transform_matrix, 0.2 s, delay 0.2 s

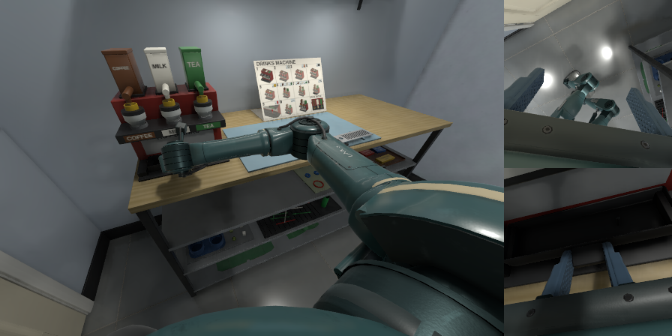R 615 -124 31, 78 -17 -60, -20 -98 2, 39. L 339 400 193, 0 -1 -100, 64 -76 1, 110. Base. Head -34 38. Camera 101 -48 372, 65 -44 -61, -56 -83 0
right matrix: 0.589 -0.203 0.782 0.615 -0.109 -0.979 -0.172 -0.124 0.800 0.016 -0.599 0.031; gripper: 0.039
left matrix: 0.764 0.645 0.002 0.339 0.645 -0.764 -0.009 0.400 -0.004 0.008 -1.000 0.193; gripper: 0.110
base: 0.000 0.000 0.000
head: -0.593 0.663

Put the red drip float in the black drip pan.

right matrix: 0.590 -0.203 0.782 0.614 -0.109 -0.979 -0.172 -0.125 0.800 0.016 -0.599 0.032; gripper: 0.050
left matrix: 0.764 0.645 0.002 0.340 0.645 -0.764 -0.009 0.400 -0.004 0.008 -1.000 0.193
head: -0.591 0.662
